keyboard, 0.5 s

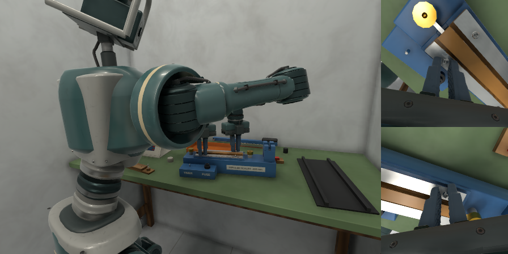R 181 300 809, 0 100 0, 96 0 28, 12. L 35 300 787, -1 100 0, 96 1 28, 12. Base. Camera 391, -1 23 97, 100 6 0

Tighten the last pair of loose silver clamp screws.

R> a1 q13 L> d1 w1 q13
